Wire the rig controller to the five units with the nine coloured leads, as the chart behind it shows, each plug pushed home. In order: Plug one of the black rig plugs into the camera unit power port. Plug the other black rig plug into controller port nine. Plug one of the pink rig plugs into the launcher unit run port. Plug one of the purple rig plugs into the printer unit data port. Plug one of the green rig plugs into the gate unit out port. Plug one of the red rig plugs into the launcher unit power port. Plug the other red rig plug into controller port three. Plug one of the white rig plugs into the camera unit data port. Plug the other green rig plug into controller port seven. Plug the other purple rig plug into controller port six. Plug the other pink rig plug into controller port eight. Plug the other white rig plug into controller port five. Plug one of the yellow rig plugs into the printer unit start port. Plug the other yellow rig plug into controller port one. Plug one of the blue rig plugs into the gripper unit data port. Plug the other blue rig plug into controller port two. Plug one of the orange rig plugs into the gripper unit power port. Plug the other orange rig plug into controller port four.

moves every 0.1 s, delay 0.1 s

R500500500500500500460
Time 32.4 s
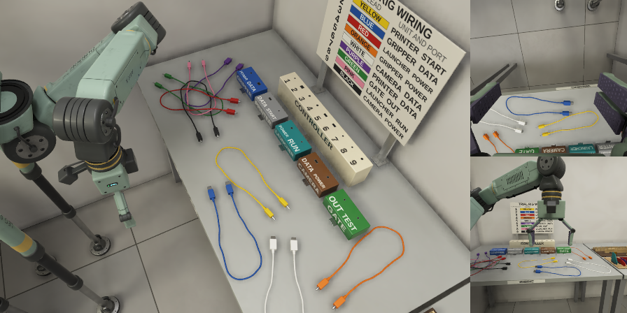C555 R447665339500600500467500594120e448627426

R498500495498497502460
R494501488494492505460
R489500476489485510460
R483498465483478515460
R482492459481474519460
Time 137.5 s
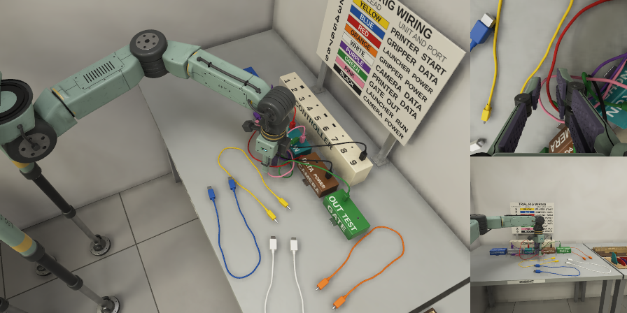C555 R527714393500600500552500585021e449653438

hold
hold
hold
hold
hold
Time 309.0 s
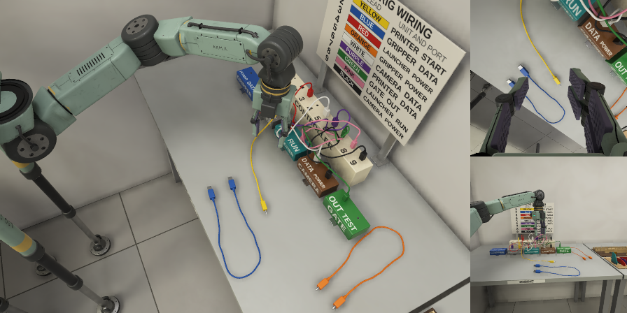C555 R524674385498600493595499469056e450639432

R497543463491472501500e500525509
R498554480494476500500e497529514
R499560491497481499500e496536515
R499558495498486499500
R499547498499491499500
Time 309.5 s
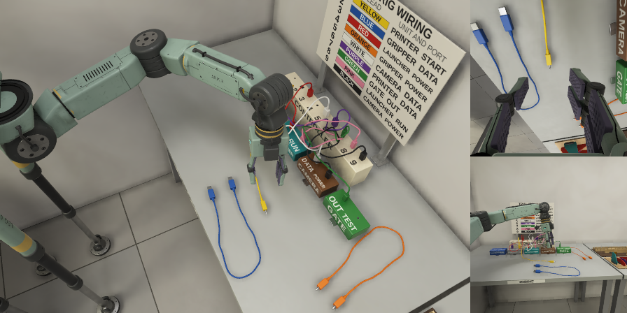C555 R523695368503598481599500513056e451651435

R499533500499495500500
R500517500
hold
R500501501
hold
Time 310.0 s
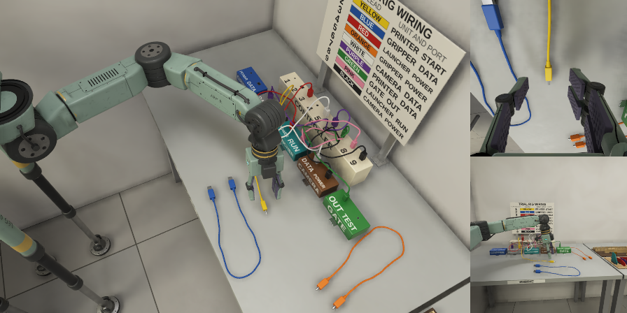C555 R523710368505598480597500522056e450661437

hold
hold
R500507500500499500476
R500515500500498500500
R500523500500497500500e499509502
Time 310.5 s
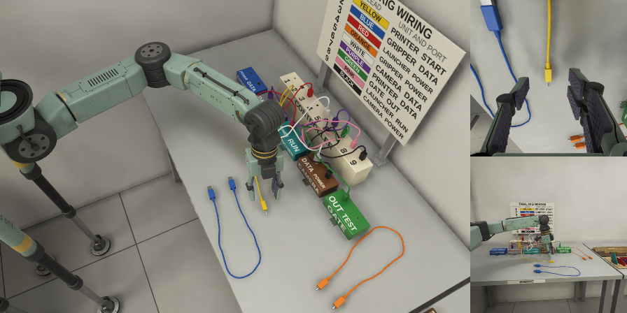C555 R523712368505598480597500523052e450661437

R500524501e498508503
R500520501
R500513501500499500500
R501505500
hold
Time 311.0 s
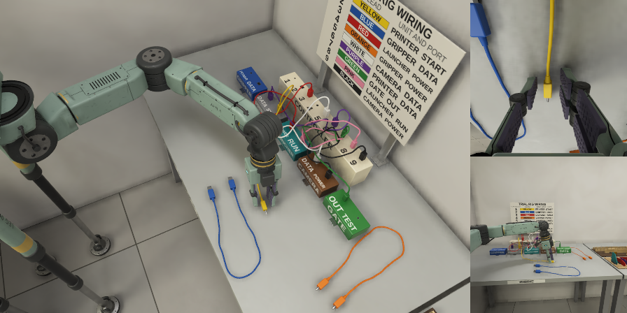C555 R523720368506598480597500526032e450665438

R500503500
R500503500500500500468
hold
hold
hold
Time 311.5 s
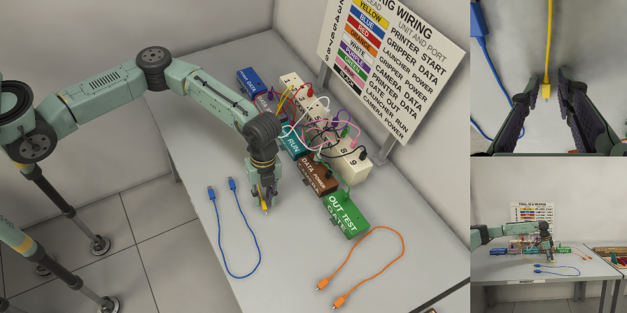C555 R523720368507598480597498526023e450665438

R498503499
hold
hold
hold
R498500499
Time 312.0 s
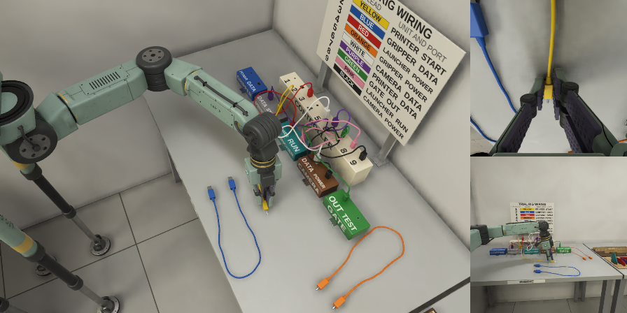C555 R523721368507598480597499526011e450665438

R499490499
R499478499
R500469500
R500471500
R500482500
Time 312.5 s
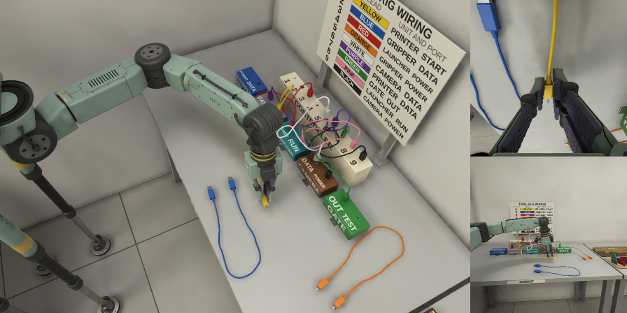C555 R523712368506598480597499526011e450662438

R500493500
Re500496500
hold
hold
hold
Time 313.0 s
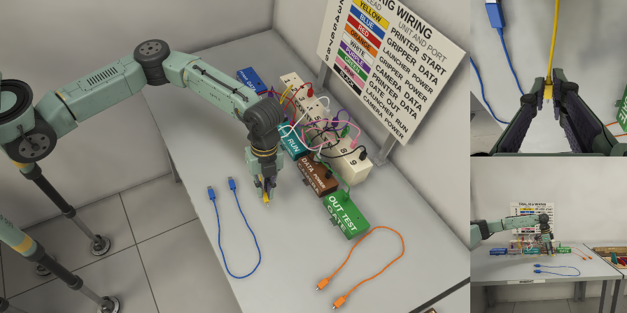C555 R523709368506598480597499526011e450659437

R500490505504507501500
R499479510508515501500
R499466514512524501500
R498460517515529501500e506467485
R498455520517532499500e502463487
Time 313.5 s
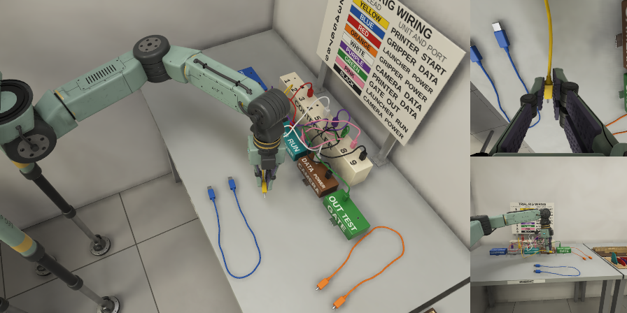C555 R523699372501600491600499502011e452654435

R497457523517532497500e497466493
R497460531518532495500e488468503
R497464540518531493500e480470513
R498471548518528490500e472477524
R498475555518527488500e463482533
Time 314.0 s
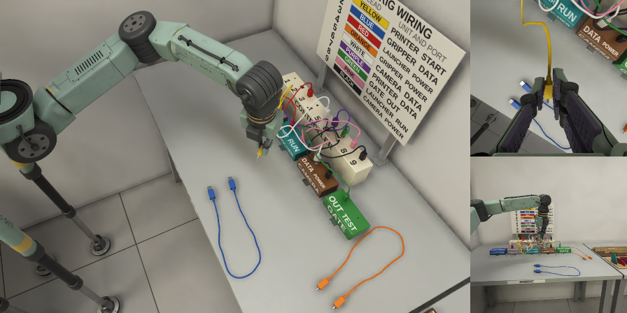C555 R521679388513597519585499448011e448637434

R498479558516525487500e456489538
R499482559515523486500e450495540
R502485560514520484500e447502539
R506489559513517483500e449509535
R511493557512513483500e453515531
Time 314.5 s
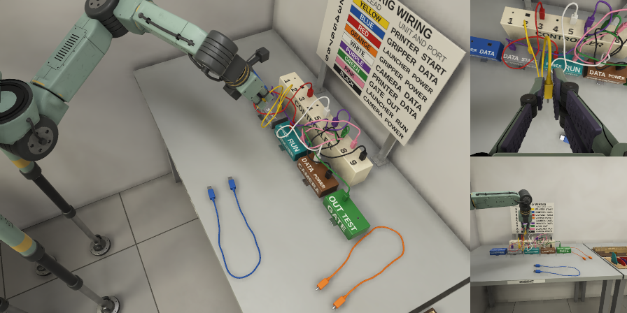C555 R521669418547582533557500418011e425632452

R515497557511510482500e459519526
R518501555510507481500
R520503552509504481500
R523506551509503481500
R525509547508502482500
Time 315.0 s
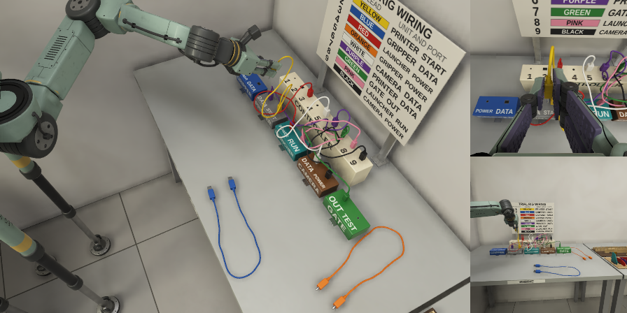C555 R529668446574556537545500411011e406642465

R526514541507501483500
R528518536506501484500
R529521529505501486500
R529522524504500487500
R525520518503499489500
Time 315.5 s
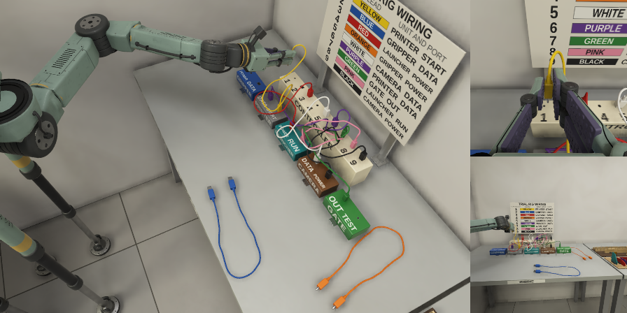C555 R543676465586530540543499410011e403661468

R519516512502499492500
R510509506
hold
hold
R501501499
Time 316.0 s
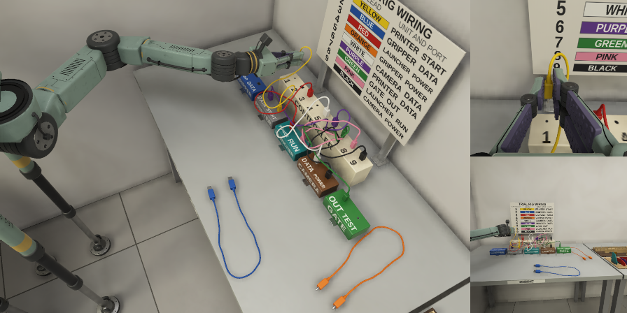C555 R549681470588521542543498410011e407672466

hold
hold
R499507502
R498515504
R498523504
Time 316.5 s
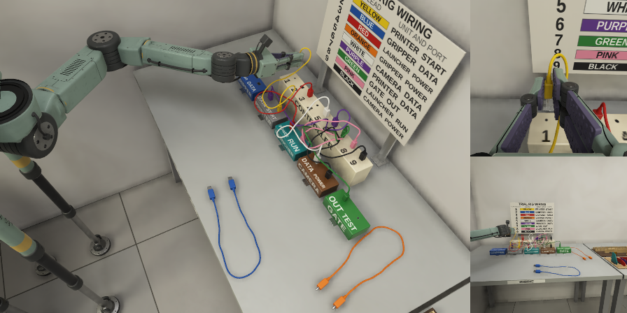C555 R549683470588521542543497410011e407673466

R499524502
R500520499
R502513497
R502506496
hold
